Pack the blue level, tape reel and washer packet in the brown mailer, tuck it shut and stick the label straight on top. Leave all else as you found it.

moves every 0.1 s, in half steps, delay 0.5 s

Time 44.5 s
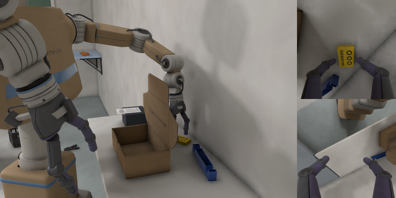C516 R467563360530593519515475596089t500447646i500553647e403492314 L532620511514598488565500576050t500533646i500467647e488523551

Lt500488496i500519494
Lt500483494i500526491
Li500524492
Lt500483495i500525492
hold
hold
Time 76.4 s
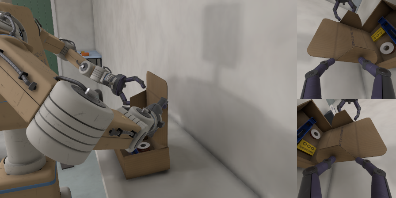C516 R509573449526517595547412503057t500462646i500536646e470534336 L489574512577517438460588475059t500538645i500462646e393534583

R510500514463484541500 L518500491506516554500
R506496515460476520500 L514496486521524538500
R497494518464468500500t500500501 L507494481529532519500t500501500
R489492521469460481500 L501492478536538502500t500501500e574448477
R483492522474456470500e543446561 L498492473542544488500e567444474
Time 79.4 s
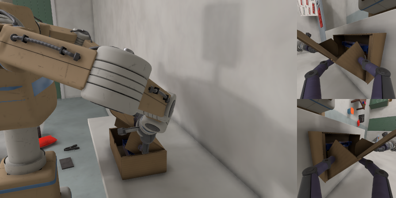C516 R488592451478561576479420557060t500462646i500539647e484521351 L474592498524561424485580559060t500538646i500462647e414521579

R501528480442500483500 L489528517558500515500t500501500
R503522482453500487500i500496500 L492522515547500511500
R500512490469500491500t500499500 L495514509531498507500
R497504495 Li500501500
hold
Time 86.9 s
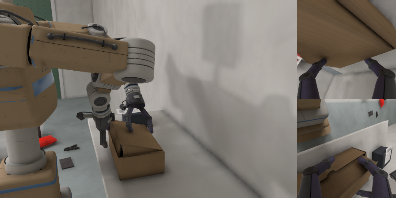C516 R456602477498585553503447585060t500462646i500538647e489520400 L490601486523578442566531568098t500555646i500440646e438515558

R543450458491462495500 L496504497510500489500i500504501
R543458460494470497500 L496504497509500491500t500502500i500504501
R544468466496484497500 L496504497507500491500t500502500i500505501
R557474474498492500500 L496504497507500491500
R559482487 L498502500505500493500
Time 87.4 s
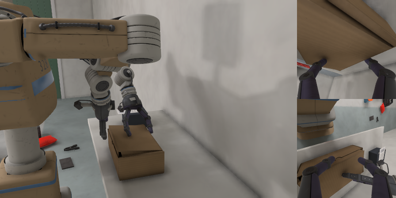C516 R461588467493587549490450586059t500462646i500538647e492506389 L489602485529580448569520569099t500556646i500440646e438515557

R552488494500500500500e496488485 L498502500505500495500
R535492497 L498502500503500494500
R516496498 L498502502503500496500
hold
hold
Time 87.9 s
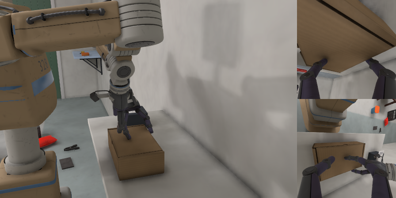C516 R475580459487588545476453585059t500462646i500538647e492499377 L489604485535581453571510570100t500558646i500442647e439515557

hold
L501488508502498498500t500489500i500512500
L499472520500494500500t500488500
L495456536492484501500i500512500
L484454552484474502500t500495500i500512500
L469456570475460504500t500497500i500512500e427496580
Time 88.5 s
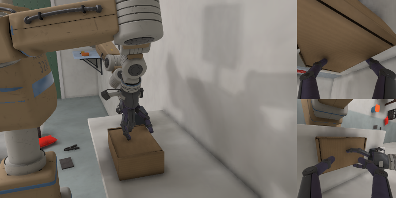C516 R480579459487588545476453585059t500462646i500538647e491498376 L489604485536581453571509570100t500558646i500442647e439515557

L457466582466452509500t500496500i500512500e406506585
L448476589458446512500t500493500i500512500e384520585
L444484590452444511500t500491500i500512500e369526577
L442488588450446510500t500489500i500511500
L444490588448448512500t500488500i500505500
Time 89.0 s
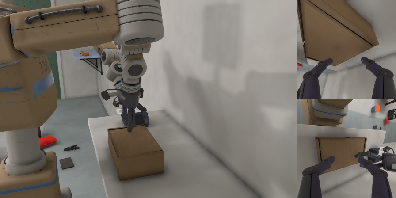C516 R480579459487588545476453585059t500462646i500538647e491498376 L486595496543577453556518581069t500546646i500460647e429512569

L442494588446452512500t500488500i500504500
L439498592441454513500t500497499i500506499
L439504594439456513500t500494498i500513496
L441510596437460513500t500497499i500504499
L446524601437464513500t500491499i500507498
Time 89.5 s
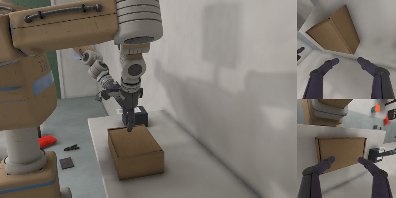C516 R479579459487588545476453585059t500462646i500538647e491498376 L473590519560561449511557582040t500532646i500475647e395517587

L451536608435466514500t500499501i500493502
L458542603439472513500
L464538588448480510500
L475528559463486506500
L485518534475492504500
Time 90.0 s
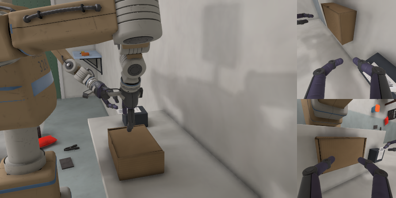C516 R479579459487588545476453585059t500462646i500538647e491498376 L458592544575541447477590537022t500523645i500484645e370518588

L494506513488496500500
L498500502496498499500
hold
hold
hold
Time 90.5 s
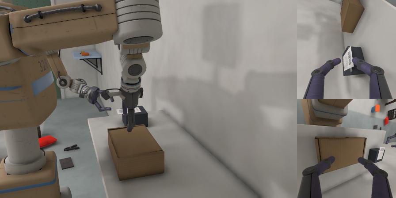C516 R480579459487588545476453585059t500462646i500538647e492498376 L450600565581526447466594494029t500523646i500478646e373530586

hold
L501496496
hold
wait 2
L505510495503500492500t500495500i500504500
L512522488505500483500
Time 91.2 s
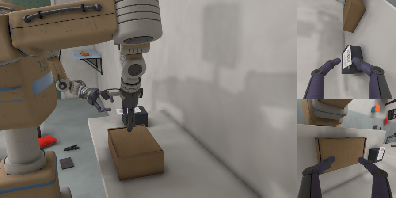C516 R480579459487588545476453585059t500462646i500538647e491498376 L450601565581524447466594492029t500523646i500477646e373532585

L522528477505500479500i500505500
L533526469505500479500t500495500i500505500
L535514469502498484500i500504500
L530504476501498492500t500496500i500505500
L518498487t500495500i500505500
hold
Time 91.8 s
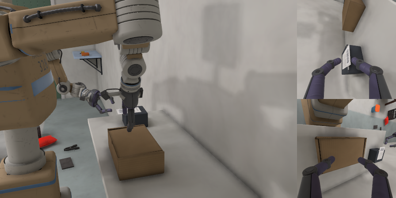C516 R480579459487588545476453585059t500462646i500538647e491498376 L453605563583518447476597495021t500519646i500481646e376542581

Lt500495500i500505500
L498496498t500495500i500505500
Lt500495500i500505500
Lt500496500i500505500
Lt500499500i500501500
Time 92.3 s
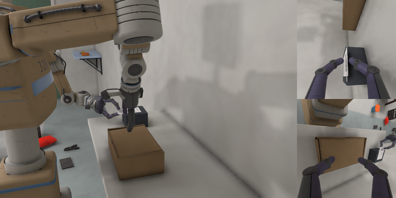C516 R480579459487588545476453585059t500462646i500538647e492498376 L459607559585512448483598496009t500512646i500487646e380549577

Lt500494497i500510495
Lt500488493i500518490
Lt500485491i500522487
Lt500486492
L496494497500500498500t500486493i500522488
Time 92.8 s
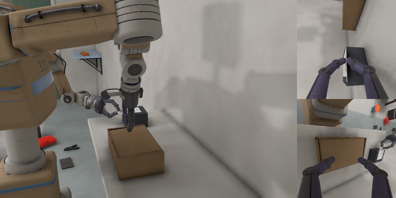C516 R480579459487588545476453585059t500462646i500538647e491498376 L459607559585512448483598496000t500507646i500492647e380548577

L494486497503500490500
L490474497505500483500
L486458496505500479500
L487448494505500481500
L491446495502500486500e479472517
L493452495501500492500
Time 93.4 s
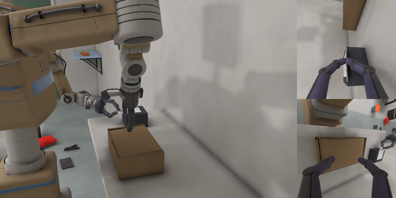C516 R480579459487588545476453585059t500462646i500538647e491498376 L459606559585511448485599497000t500505645i500494646e380549577

L495468495
hold
hold
hold
L507494483
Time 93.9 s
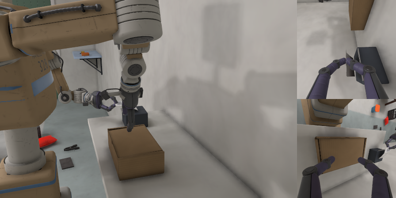C516 R480579459487588545476453585059t500462646i500538647e491498376 L457595559586501449499600500000t500505645i500494646e375544580

L519490467
L538484437
L554478413500500502500
L564470399
L569464393499500504500
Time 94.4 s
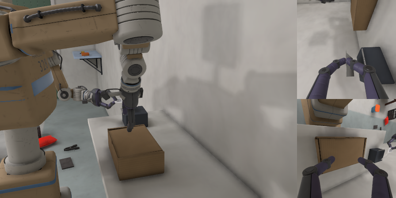C516 R480579459487588545476453585059t500462646i500538647e492498376 L457593557586500449500600500000t500505645i500494646e375542581

L567462395e549500495
L560462398e554506490
L544472399501500504500e549512485
L528480395499498506500e546522479
L509490388499498506500
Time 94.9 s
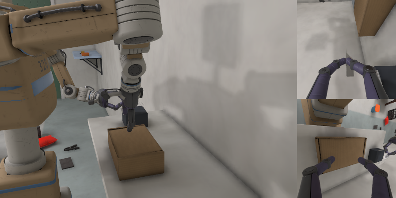C516 R480579459487588545476453585059t500462646i500538647e492498376 L472588536586501449498600499000t500505645i500494646e382540582

L494500382499498508500
L478510377498498510500
R500496500 L467518373497496510500
R510498512 L465522383497496510500e523568429
R522500528502500500500 L468524394498496510500
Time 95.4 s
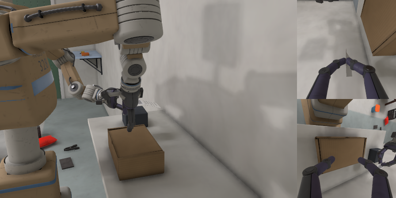C516 R480579459487588545476453585059t500462646i500538647e492497376 L482582509586504450495600499000t500505645i500494646e394545577

R539504550 L477526426498498510500
R550506568504500501500 L484530461496498512500
R549514578504500501500 L486534484492500525500
R539524575504500501500 L489534494487500545500
R521536562 L492526497482502564500e535458536
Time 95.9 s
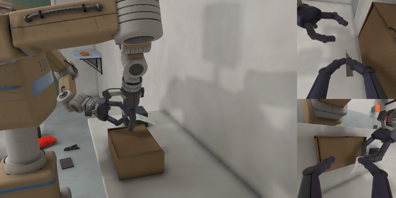C516 R482580462487588546476453585059t500462646i500538647e492498378 L476587478587510452486599496000t500505645i500494646e400562561

R505546547 L494518497479502574500e556434545
R493546529 L498508500482500562500e559430539
R491538517 L502500502489500545500
R491520507 L500498502494500523500
hold
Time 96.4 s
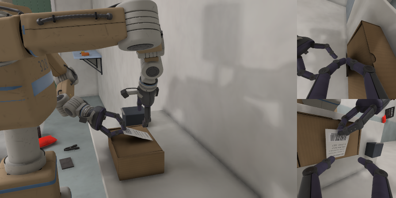C516 R493585480485587548476450583059t500462646i500538647e491504396 L473597473581532450457589487000t500505645i500494646e402562560

hold
hold
hold
R500498498
hold
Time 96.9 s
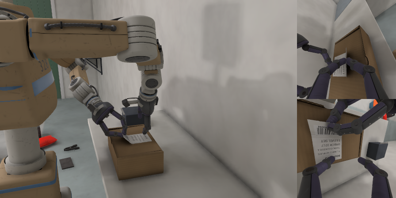C516 R491594485486587548476450583059t500462646i500538647e490510401 L473599473567552447430568478000t500505645i500494646e411551566

L496498497
hold
hold
hold
R500510498 Lt500493497i500511495
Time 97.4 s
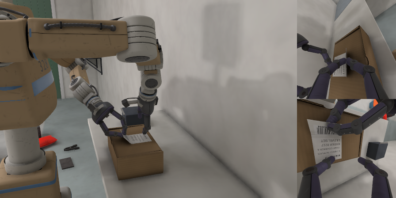C516 R492593485486587548476450583059t500462646i500538647e490510401 L473598473567552446430568479000t500505645i500494646e411551566

R503520496 Lt500501500i500501500
R493522495 Lt500502500i500498500
R479514493 Lt500504500i500496500
R465508489 Lt500507500i500493500
R457506487t500496501 Lt500509500
R456504485t500494501e502502486 Lt500508501
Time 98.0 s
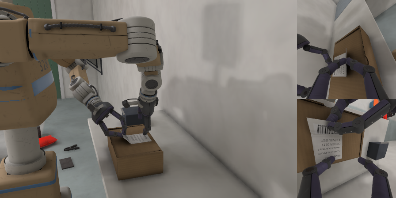C516 R492596485486587548476450583059t500462646i500538647e490511402 L473599473567552446430568479000t500506645i500493646e411551566

R458506485t500493501e502500490 Lt500506501
R467510489t500492501e501508496
R477516490t500491501
Rt500489501
Rt500487502
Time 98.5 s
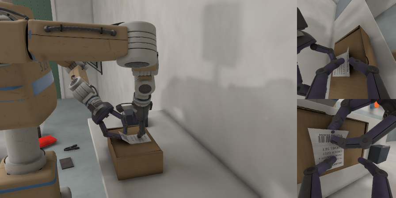C516 R484598483487587548476450583055t500466645i500538647e490512399 L473599473567552446430568479013t500516646i500486646e411551566

R490512497t500485502 L498498498t500499500
Rt500484502
Rt500483502
R495514495t500482502 L496498497t500499500
R499514496t500481502 L494498497t500499500
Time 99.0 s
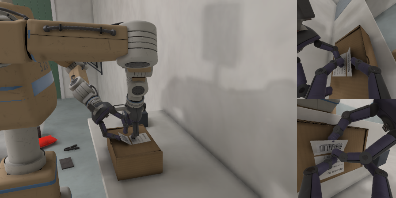C516 R481598482487587548476450583053t500468644i500538647e491513399 L473599473567552446430568479015t500518646i500486646e411551566

R501514496t500480502 L492498497t500498500
Rt500478502 L492496497
R501514496t500477502 L490496497
R503516496t500476502 L490496497
R503516496t500476502 L488496496t500499499
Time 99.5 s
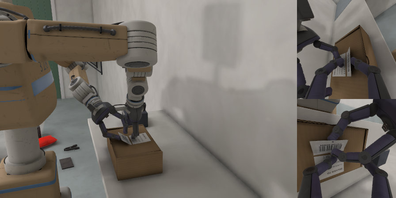C516 R481598482487587548476451583054t500467644i500538647e491513399 L472599473567552447430568479014t500516646i500486646e411551566

R505516497t500475502 L488496496
Rt500475501 L487496494
R507518495t500475501 L487496494t500498499
L487494494
R507518495t500475501 L485494494t500499499
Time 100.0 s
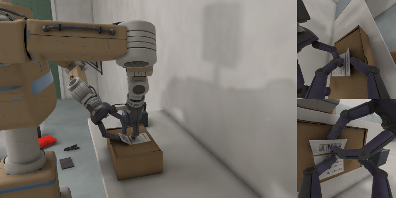C516 R481598483486587547476451584055t500466645i500538647e490512399 L471599473567552447430568479013t500516647i500486646e410552565

R507518495 L492498499t500501500
Rt500475500 L494500497
L490498497
Rt500474500 L487496494
L483494493
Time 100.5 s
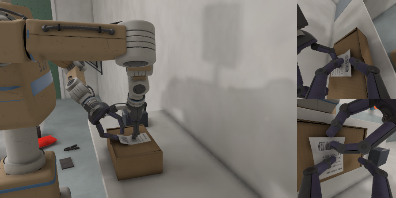C516 R482598483486587547477451584056t500465645i500538647e490512400 L469598472567551446430568479011t500514646i500486646e409553565

L481492493
L486492496
hold
hold
L500500498
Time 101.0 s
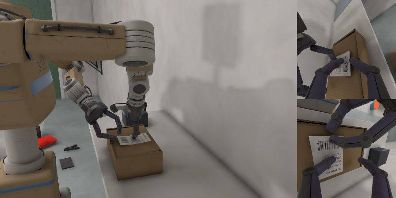C516 R482598483486587547477451584057t500464645i500538647e490512400 L466598471567552446430568479012t500515646i500486646e407554565

R507518493 L498498500t500507500i500493500
R503508492 L489492504503500496500t500514500i500486500
R495494491 L479486515503500490500
R480480487 L472482538505500481500
R464472484 L466478566509500471500e423488541
R454478485t500492499 L464472588509500465500
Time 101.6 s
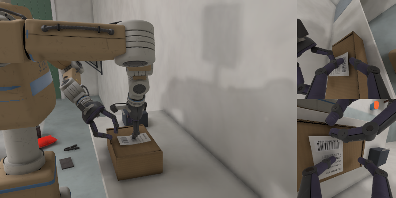C516 R482598483486587547477451584057t500464645i500538647e490512400 L464597471567552446430568479013t500515646i500486646e406555565

R453490487t500513501 L466470600510500463500
R461510488t500519501 L472470603509500465500
R475524490t500518500 L479472598509500469500
R487528494 L487478571505500479500
R495522495e497514506 L493484545502500486500
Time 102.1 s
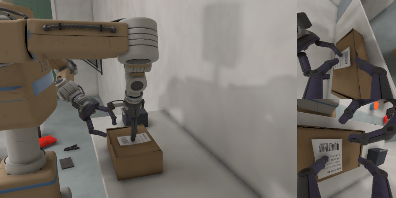C516 R478593481486587548477450584081t500440646i500538647e491510397 L458593482574544448441579483040t500529646i500472646e390552573

R499512496e499500506 L497492520
R498504498e499502504
R498486500e500496500
R498466500t500496501e502480498
R501446496 Le506504499
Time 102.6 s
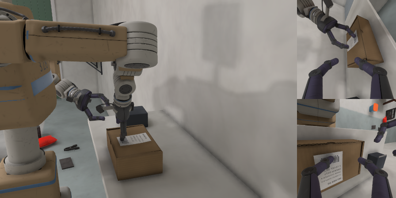C516 R471597479486587548477450583059t500462646i500538647e491513397 L453587505582528451462592489040t500529646i500472646e375538582

R504436488
R514430476
R521442459t500501500
R531448442
R539456429
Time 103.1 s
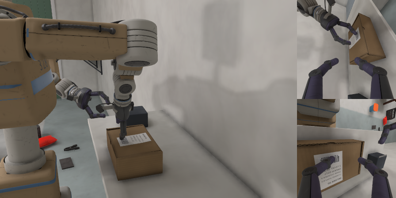C516 R471594479486587548476450584060t500461646i500538647e491509396 L453587507583526451464592489040t500529646i500472646e375539583

R543468418
R543478416
R535488431
R524496449
R512498474
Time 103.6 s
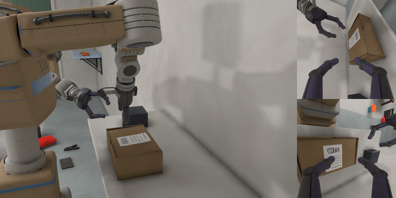C516 R476579470486587548477450583060t500462646i500538647e492499382 L453586507583526451464593489040t500529646i500472646e375538583

hold
hold
hold
hold
hold
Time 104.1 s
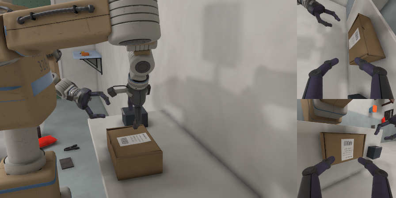C516 R486575453486587548477450583059t500462646i500538647e490498366 L453586506583526451464593489040t500529646i500472646e375538583

R501498496
hold
hold
hold
R503502517
R510506538e509500544
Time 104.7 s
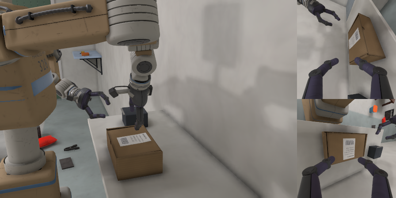C516 R487575452486587548476450583059t500462646i500538647e490497366 L453586507583526451464593489040t500529646i500472646e375538583

R518520569500498498500e512508577
R522534592e511520601
R519550600
R513556597
R506558580
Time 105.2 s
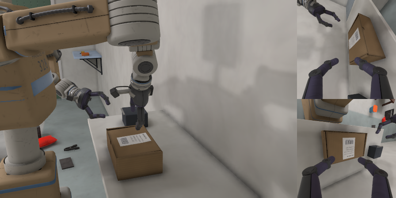C516 R488576456486587548476450583059t500462646i500538647e491498370 L453586506583526451464593489040t500529646i500472646e375538583

R499556559
R497546532
R498536512
R500526500
R498522498
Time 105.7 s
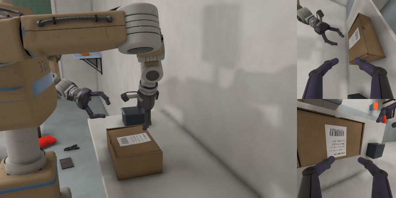C516 R492589480485587547475450583059t500462646i500538647e491506396 L453586507583526451464593489040t500529646i500472646e375538583

R498514498t500498501
R496512499t500495501
Rt500493502
R496506501t500492502
R496494501t500490502
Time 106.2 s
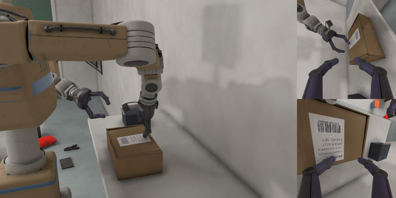C516 R492597485486587548475451583056t500466645i500538647e490513402 L453586506583526451464593489040t500529646i500472646e375538583

R496476499t500490502
R498452498t500491502
R497434491t500498500e504458484 L497496495
R497434481t500503499e505454479
R497438467t500505499
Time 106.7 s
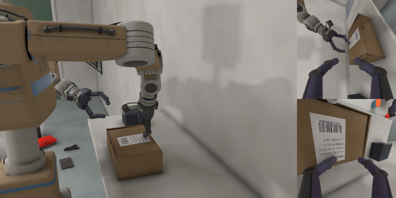C516 R492597485487587547475451584057t500465645i500538647e490512402 L453586507583526451464593489040t500529646i500472646e375538583

R497446451
R498448435
R497458425
R497464417
R496474408e492478418
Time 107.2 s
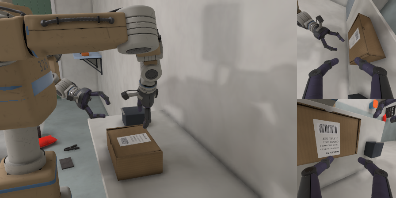C516 R492583482487587548475450583061t500460646i500538647e491503396 L453586507583526451464593489040t500529646i500472646e375538583

R496480408
R495490426
R496494449
R498496473
hold
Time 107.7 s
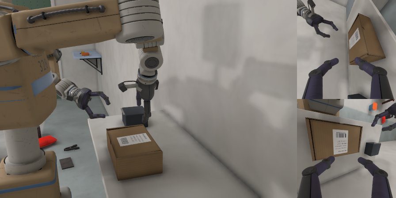C516 R492573462487587548475450583060t500461646i500538647e491496376 L453586506583526451464593489040t500529646i500472646e375538583

hold
hold
hold
hold
hold
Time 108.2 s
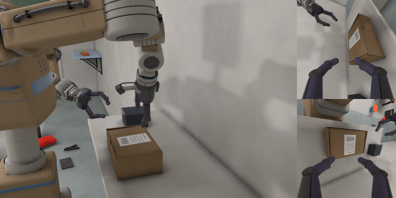C516 R491572451486587548475450583060t500461646i500538647e489495365 L453586506583526451464593489040t500529646i500472646e375538583

hold
hold
hold
hold
hold
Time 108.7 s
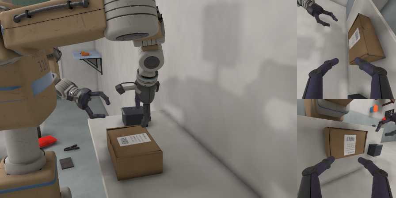C516 R491572451486587548475450583060t500461646i500538647e489495365 L453586506583526451464593489040t500529646i500472646e375538583

hold
hold
hold
hold
hold
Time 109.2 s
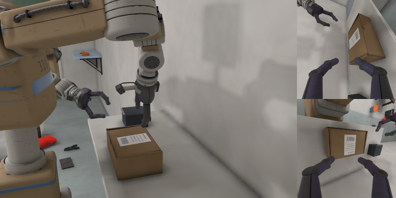C516 R491572451486587548475450583060t500461646i500538647e489495365 L453586506583526451464593489040t500529646i500472646e375538583

done
